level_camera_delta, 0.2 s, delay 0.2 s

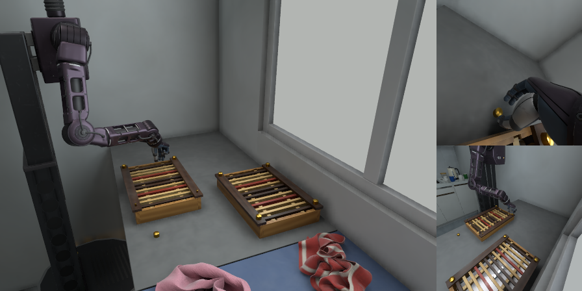R -268 573 1224, 0 100 0, 24 0 97, 28, tips 13 19 105, 20 59 105, 5 60 105, -8 34 56, -18 33 50. Base. Camera 614, 0 38 92, 100 1 0

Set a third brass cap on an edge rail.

R500523500500499500501t500500500i500500500m500501500r500500500l500500500 B500500500
